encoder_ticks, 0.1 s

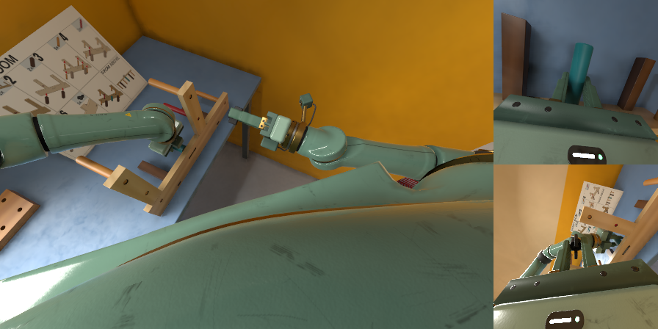R joints 8 54 -49 136 -45 -17 150, 371 -60 284, 66 75 -1, 36 -33 -87, 20. L joints 77 23 -114 90 74 -76 154, 488 147 51, 28 11 -95, 73 -67 14, 26. Torso joints 416. Base. Camera 110 4 631, 37 -13 -92, -30 -95 2
2139,2665,1487,3597,1532,1855,3754,20,2929,2310,753,3067,2888,1183,3800,26,416,0,0,2048

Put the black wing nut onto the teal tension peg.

2138,2666,1488,3597,1531,1855,3755,10,2928,2304,753,3072,2888,1176,3812,17,416,0,0,2048
